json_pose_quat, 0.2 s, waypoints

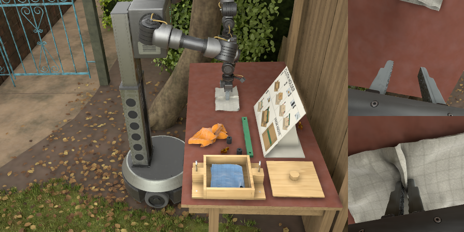R 464 -68 814, 0 0 -100, 3 -100 0, 9. L 463 183 972, -1 0 -100, -100 -2 1, 45. Base. Camera 359 -1811 1968, -10 80 -59, 99 9 -5
{"right": {"position": [0.464, -0.068, 0.814], "rotation": [0.002, -1.000, -0.013, -0.001], "gripper": 0.009}, "left": {"position": [0.463, 0.183, 0.972], "rotation": [0.001, 0.715, -0.699, -0.003], "gripper": 0.045}, "base": [0.000, 0.000, 0.000]}

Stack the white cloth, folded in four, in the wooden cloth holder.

{"right": {"position": [0.464, -0.068, 0.811], "rotation": [0.000, -1.000, -0.012, 0.000], "gripper": 0.004}, "left": {"position": [0.464, 0.183, 0.972]}}
